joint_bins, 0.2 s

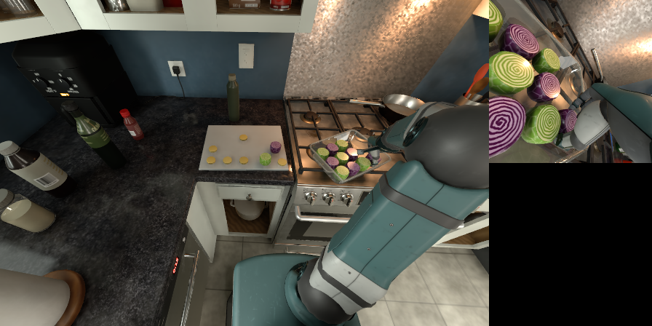R joints 37 18 111 10 -30, 505 -346 991, -8 -32 -94, 97 -24 0, 34, tips 15 13 124, 15 80 125, 6 43 74. Torso joints 592. Base. Head 0 50. Camera 17 173 1539, 64 0 -77, 0 -100 0

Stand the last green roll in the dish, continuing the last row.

127 117 121 146 129 100 128 125 128 128 131 128 128 128 128 128 128 128 128 128 128
